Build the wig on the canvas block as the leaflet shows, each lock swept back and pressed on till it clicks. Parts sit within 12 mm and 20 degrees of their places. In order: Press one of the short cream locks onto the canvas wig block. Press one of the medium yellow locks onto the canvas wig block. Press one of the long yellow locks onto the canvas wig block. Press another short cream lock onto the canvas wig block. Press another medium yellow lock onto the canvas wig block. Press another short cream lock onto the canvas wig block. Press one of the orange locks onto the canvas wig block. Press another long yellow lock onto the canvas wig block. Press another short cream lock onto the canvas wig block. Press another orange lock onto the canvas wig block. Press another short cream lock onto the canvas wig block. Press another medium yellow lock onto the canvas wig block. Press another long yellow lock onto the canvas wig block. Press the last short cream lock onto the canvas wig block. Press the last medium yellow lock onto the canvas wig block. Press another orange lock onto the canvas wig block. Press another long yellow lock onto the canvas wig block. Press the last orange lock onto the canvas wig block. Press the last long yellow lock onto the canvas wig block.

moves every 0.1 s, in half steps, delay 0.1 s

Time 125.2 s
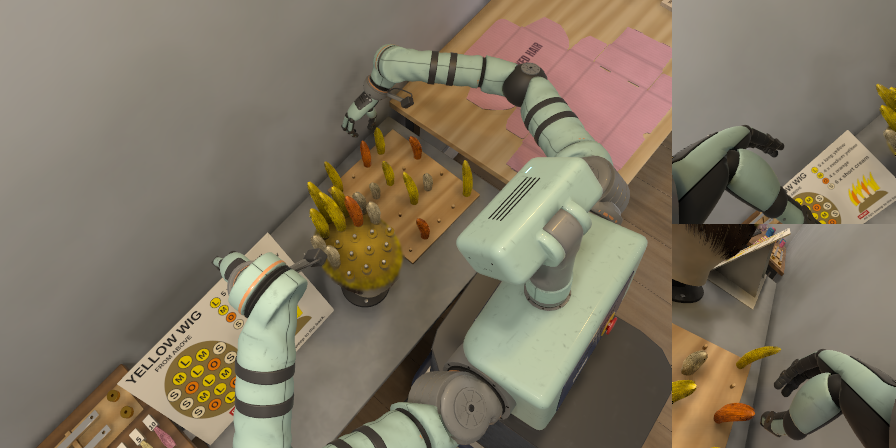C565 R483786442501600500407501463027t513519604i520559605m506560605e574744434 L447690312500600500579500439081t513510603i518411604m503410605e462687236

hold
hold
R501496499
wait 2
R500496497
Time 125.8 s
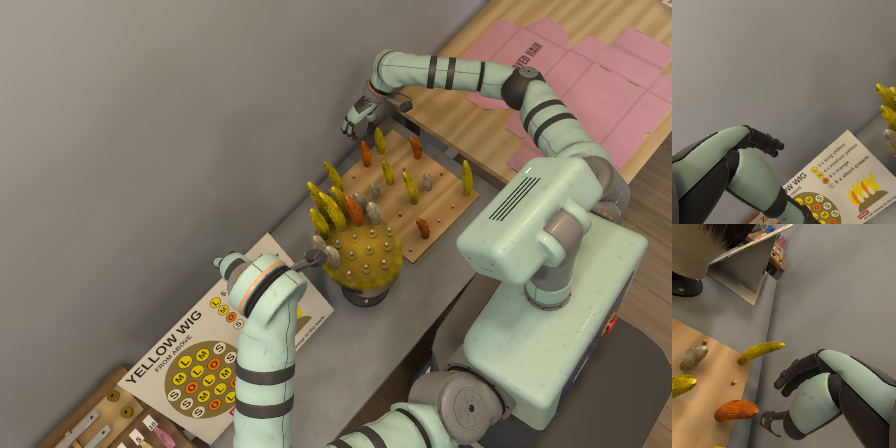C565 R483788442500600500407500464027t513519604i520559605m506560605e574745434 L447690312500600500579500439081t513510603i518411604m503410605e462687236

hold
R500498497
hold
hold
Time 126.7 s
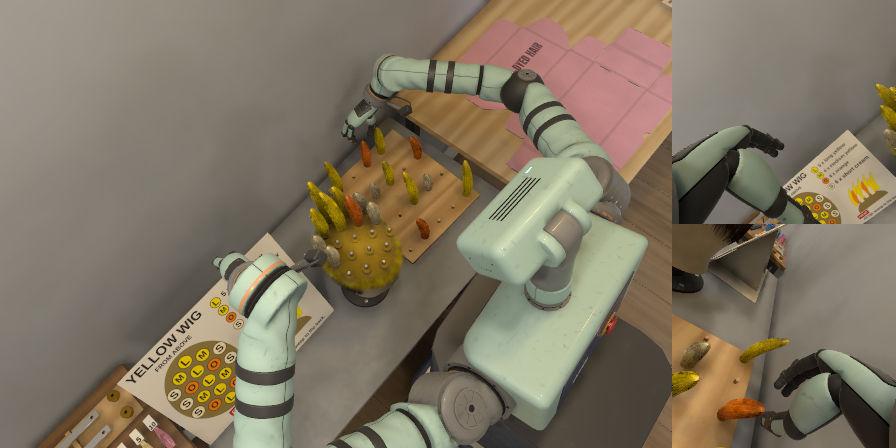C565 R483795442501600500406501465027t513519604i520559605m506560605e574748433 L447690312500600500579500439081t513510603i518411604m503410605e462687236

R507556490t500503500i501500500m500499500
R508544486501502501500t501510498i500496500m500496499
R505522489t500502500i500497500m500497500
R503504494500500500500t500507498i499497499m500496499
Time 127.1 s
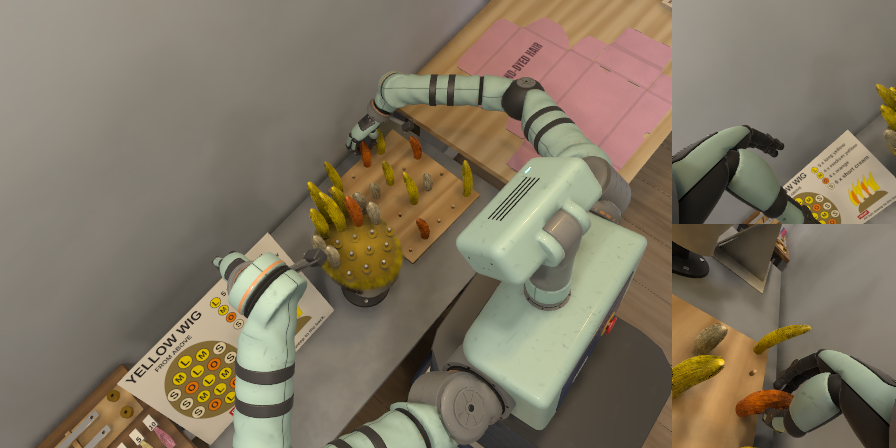C565 R484805440500600500406500467018t514525604i520556605m505557605e576752432 L447690312500600500579500439081t513510603i518411604m503410605e462687236

R501496499t499497501i500500501m500500501
Rt500503500i500498500m500498500
Rt501511497i500494499m500494498
Rt502522492i499488497m499489496
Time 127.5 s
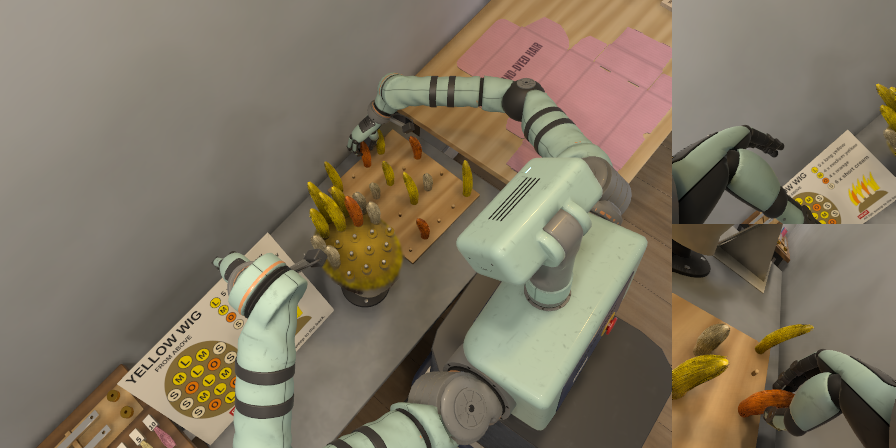C565 R484805440500600500406500466015t513527604i520555605m506555605e575752432 L447690312500600500579500439081t513510603i518411604m503410605e462687236

Ri499489497
R501494499t502520492i498489496m499489496
R501480499i498488496
R503462497t502520492m500489495
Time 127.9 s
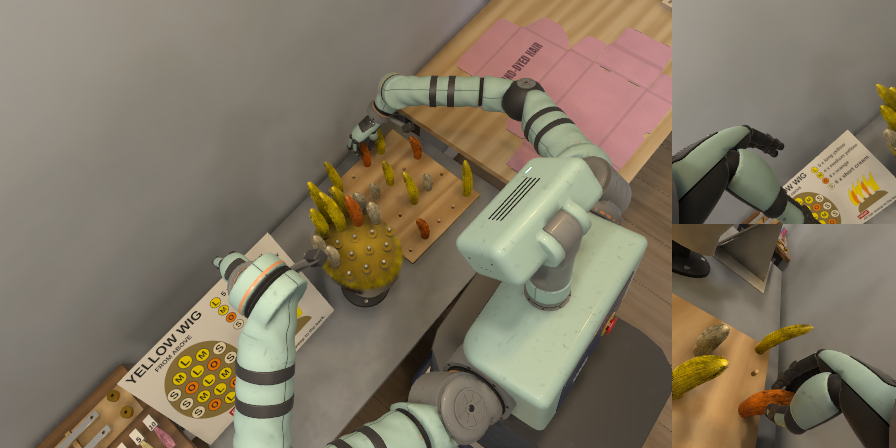C565 R484803440500600500406500466012t513528603i520553605m504553605e575752432 L447690312500600500579500439081t513510603i518411604m503410605e462687236

R503438491
R502418483
R505404474500498500500
R505398466500494500500
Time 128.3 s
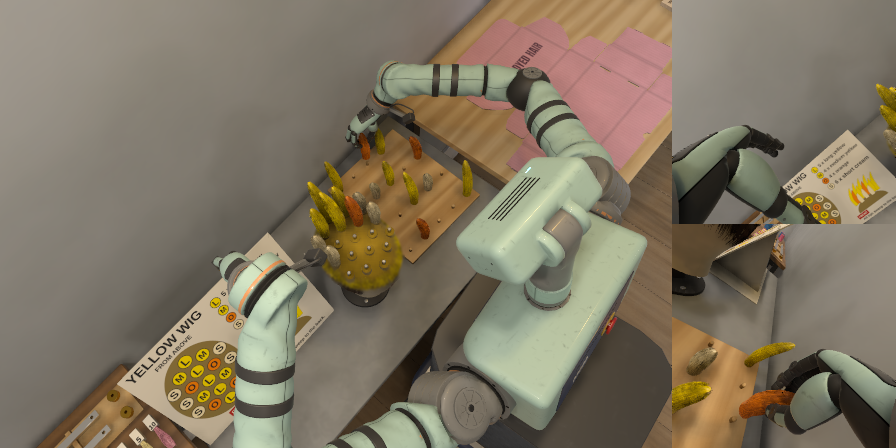C565 R484787437500600500406500466012t513528604i520553605m505553605e578744435 L447690312500600500579500439081t513510603i518411604m503410605e462687236

R502396460499492499500
R502398455499490499500
R500400450499488499500
R499402446497488500500
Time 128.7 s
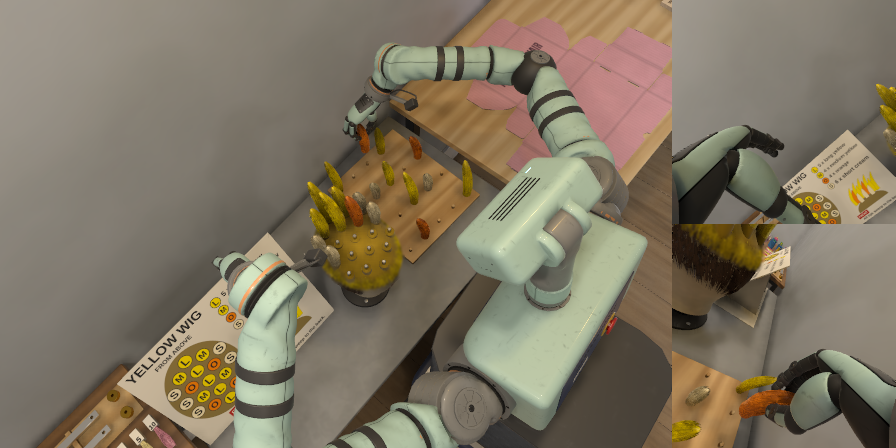C565 R485765427501600500409501459012t513528604i520553605m505553605e577733436 L447690312500600500579500439081t513510603i518411604m503410605e462687236

R499404443497486500500
R497406439497486500500
R494408436499486499500
R493410435499486499500
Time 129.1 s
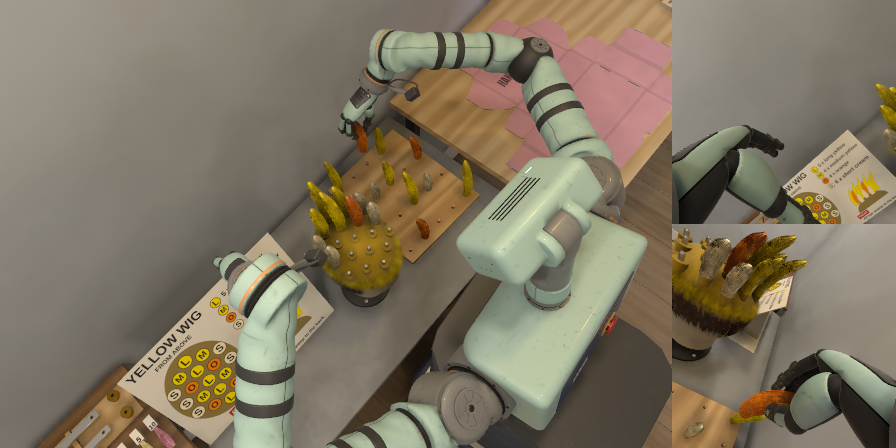C565 R484745414501600499413500450012t513528604i520553605m505553605e572723435 L447690312500600500579500439081t513510603i518411604m503410605e462687236

R493410432497484500500
R490414429497484500500
R489418428497486500500
R488420425497486500500
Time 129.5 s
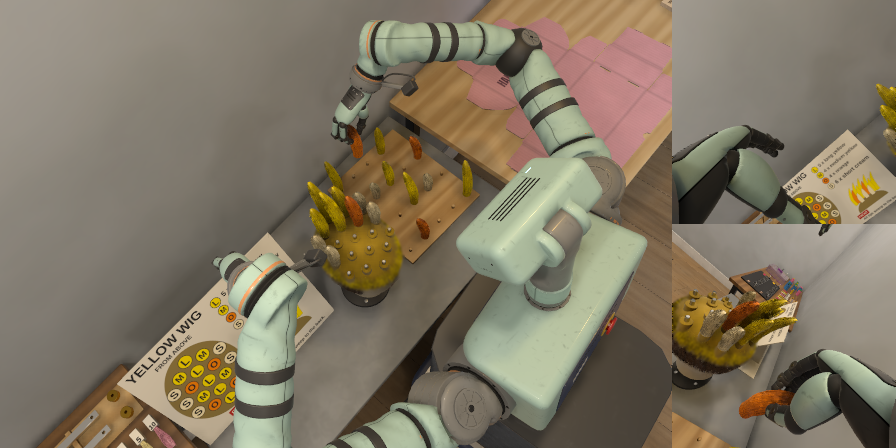C565 R482726399502600498420500441012t513528604i520553605m505553605e563712431 L447690312500600500579500439081t513510603i518411604m503410605e462687236

R487422421500484500500
R484426418500486500500
R481434413497486500500
R478444410497486500500
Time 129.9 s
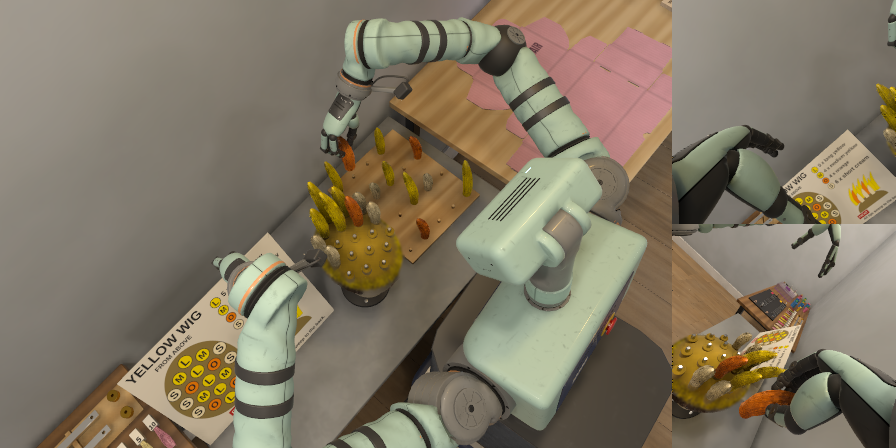C565 R478711381503600498427500432012t513528604i520553605m505553605e552702423 L447690312500600500579500439081t513510603i518411604m503410605e462687236

R477460406499488501500
R477482403499490501500
R477520411499492501500
R479556430499492501500
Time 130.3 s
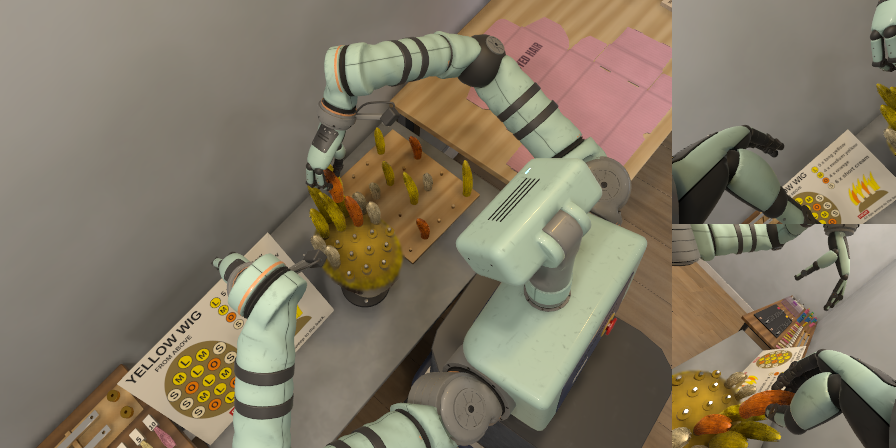C565 R473708360503600497433500426012t513528604i520553605m505553605e541698413 L447690311500600500579500439081t513510603i518411604m503410605e462687236

R488578455e479542499
R495582476499498501500
R501566490
R503546497
